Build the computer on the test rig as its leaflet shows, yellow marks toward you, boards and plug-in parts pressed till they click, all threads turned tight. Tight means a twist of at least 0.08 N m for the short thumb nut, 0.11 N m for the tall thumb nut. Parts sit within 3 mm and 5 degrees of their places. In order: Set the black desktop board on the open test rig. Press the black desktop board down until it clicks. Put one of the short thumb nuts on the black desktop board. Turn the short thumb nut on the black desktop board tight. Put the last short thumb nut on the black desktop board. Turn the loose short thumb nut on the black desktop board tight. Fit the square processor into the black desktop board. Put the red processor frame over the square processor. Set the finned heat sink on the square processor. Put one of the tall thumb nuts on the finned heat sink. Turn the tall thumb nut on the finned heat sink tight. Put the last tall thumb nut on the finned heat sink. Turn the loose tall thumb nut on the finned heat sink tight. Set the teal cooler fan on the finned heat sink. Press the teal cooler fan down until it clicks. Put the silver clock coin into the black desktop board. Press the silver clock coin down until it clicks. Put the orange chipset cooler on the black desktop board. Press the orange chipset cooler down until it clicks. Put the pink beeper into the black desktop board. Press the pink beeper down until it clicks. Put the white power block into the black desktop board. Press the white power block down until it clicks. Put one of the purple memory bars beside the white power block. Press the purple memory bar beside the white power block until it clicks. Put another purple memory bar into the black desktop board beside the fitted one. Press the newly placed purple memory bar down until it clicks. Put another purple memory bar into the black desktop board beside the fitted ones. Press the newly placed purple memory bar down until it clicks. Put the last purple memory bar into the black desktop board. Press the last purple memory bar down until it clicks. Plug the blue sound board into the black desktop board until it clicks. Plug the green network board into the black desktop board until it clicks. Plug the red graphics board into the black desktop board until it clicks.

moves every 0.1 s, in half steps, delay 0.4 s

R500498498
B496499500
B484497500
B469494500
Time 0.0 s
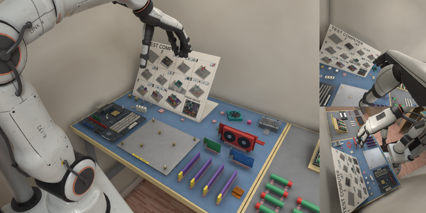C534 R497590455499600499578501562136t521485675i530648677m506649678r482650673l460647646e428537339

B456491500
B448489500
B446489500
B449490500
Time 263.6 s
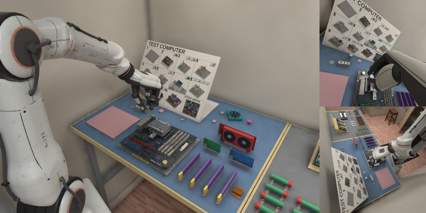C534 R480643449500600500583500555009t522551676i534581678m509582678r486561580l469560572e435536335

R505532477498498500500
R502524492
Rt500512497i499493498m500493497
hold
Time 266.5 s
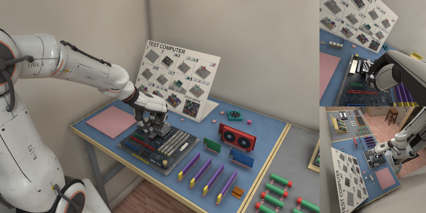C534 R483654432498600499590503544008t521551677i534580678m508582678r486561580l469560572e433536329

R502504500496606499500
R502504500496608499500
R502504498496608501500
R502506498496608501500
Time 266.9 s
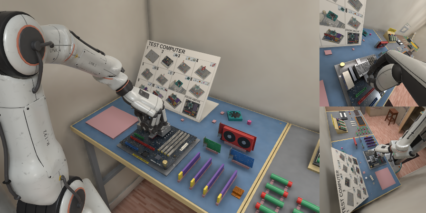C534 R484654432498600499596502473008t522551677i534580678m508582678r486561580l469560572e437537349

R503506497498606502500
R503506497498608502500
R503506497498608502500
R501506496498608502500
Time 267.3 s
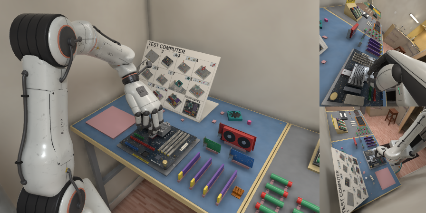C534 R484654433499600499547500411008t521551677i534580678m508582678r486561580l469560572e443545370

R501506496498608502500
R501506496500608500500
R501506496500606500500
R501504496500580502500
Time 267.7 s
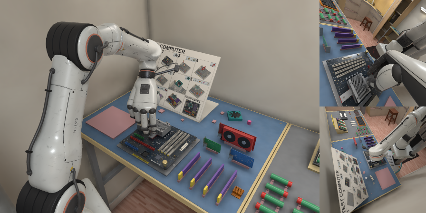C534 R484654433499600498467498406008t521551676i534580678m508582678r486561580l469560572e454551378

R501504496502536502500
hold
hold
R498504498502498498500t502513496i498493497m500494497
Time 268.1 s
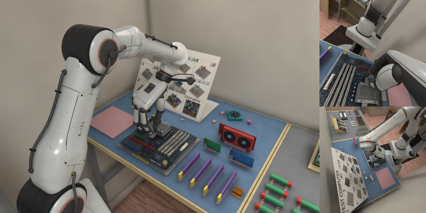C534 R484654432499600497413497452008t522551676i534580678m508582678r486561580l469560572e461551374

R498504498503494497500t500504499i499498499m500498499
R498504498502486498500t500499500i500501500m500501500
R500502498502472500500t500499500i500501500m500501500
R500498498500438500500t500498500i500502500m500502500
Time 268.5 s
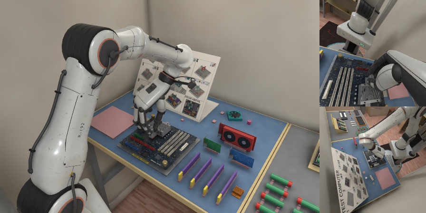C534 R484654432499600499411498454008t522551676i534580678m508582678r486561580l469560572e461550373

R498496500500408498500t500498500i500502500m500503500
R496496501500396498500t500496500i500503500m500504500
R496494499498392498500
R498496500498390498500t499498500i500503500m500501500r500499502l500499502
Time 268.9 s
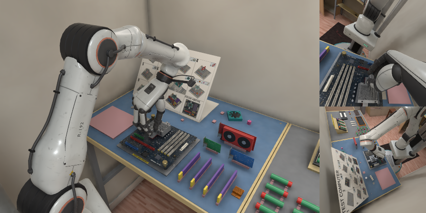C534 R484654432499600500426499433013t522549677i534582678m508584678r486561580l469560572e459551375

R498496500498392498500r500496504
R498496498498394498500m501499500r500498508l501497507
R498494498498392498500r500499506l502496506
R498496498498392498500i499500500r500500504l501498507
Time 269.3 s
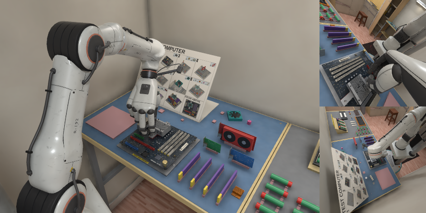C534 R484654433499600501497501400020t522546677i534586678m508588678r486560580l469559573e449549375

R497496497500392498500r500500503l501499506
R497496497502392498500r500500503l500501504
R499496496502392498500r500500503l501500502
R499498496502398498500r500500503
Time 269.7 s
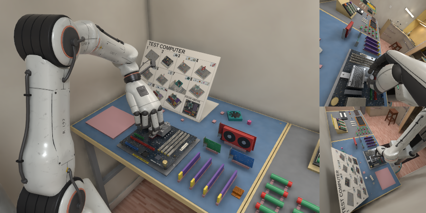C534 R484653433499600500570501429020t522546677i534587678m509587678r486558588l470555580e440541363

R499498496502402498500r500500503
R499498496502410498500
R499498496502424498500
R501498496502440498500
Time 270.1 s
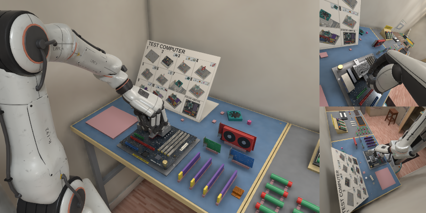C534 R484654432498600499600502501020t522546677i533587678m509587678r486557592l470555584e435536340

R501498496504466499500
R500496498504488499500
hold
hold
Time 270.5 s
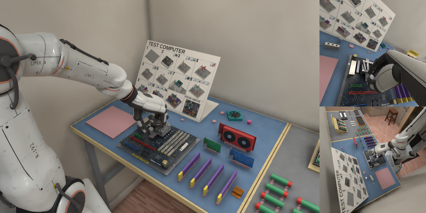C534 R484654432499600498583502556020t522546677i533587678m509587678r486557594l470555584e432536326

R502500498500502500500t500504500i500496500m500495500
R500500498500504500500t500505500i500495500m500494500
R500500500500510500500t500505500i500495500m500494499
R500500500500520500500t500499500i500495500m500499499
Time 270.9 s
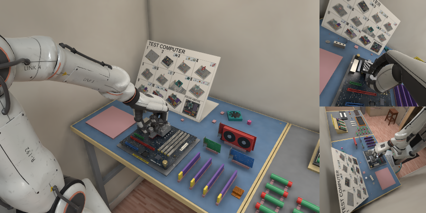C534 R484654432500600500580500560020t522546677i533587678m509587678r486557594l470555584e431536324

R500502500500548502500t500502500i500499500m500497499
R500502500500576502500t501509498i499497499m499494498r500500498l500500499
R500500500498592500500t502517495i499495498m499491497r500500496l500500496
R500500500498598500500t502520493i499492497m499490496r500500496l501500496
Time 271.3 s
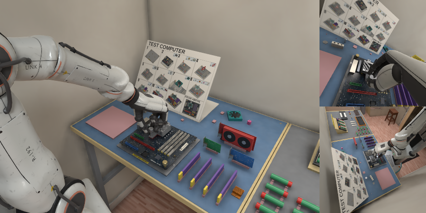C534 R484654432500600500585500553013t521548677i534582678m509583679r486557594l470555584e432536326

R500502500498604500500r500500496l501501496
R502500500498608502500t502520494i498491497m500489496r500500496l501501496
R502500500498608502500i498492497r500500496
R502502498498608502500r500501496l500501497
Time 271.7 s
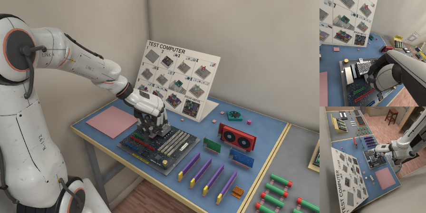C534 R484654432499600501600501492009t522550677i534581678m509582678r486557590l470555581e436536342

R502502498497606503500m499489495r500501496l500501497
R502502498499608504500
R502502498500608502500t501520493r499501497l500501497
R503502497500606502500
